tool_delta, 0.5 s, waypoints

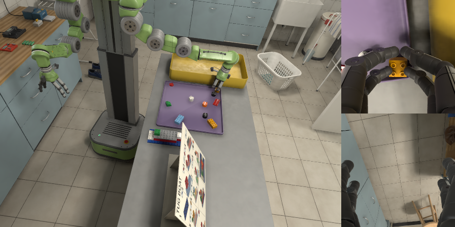R -608 937 1048, 0 100 0, 97 0 -24, 126, tips 18 -74 147, 18 74 147, -18 74 147, -18 -74 147. L 397 1005 1268, -18 98 6, 29 0 96, 1, tips 18 10 144, 18 -6 142, -18 -17 146, -18 17 146. Base. Camera 1044, 6 71 70, 100 -8 0

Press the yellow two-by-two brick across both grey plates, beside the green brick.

R499500500 L533436469501501500499t500500500i500500500m500510497r500489496 B499500500
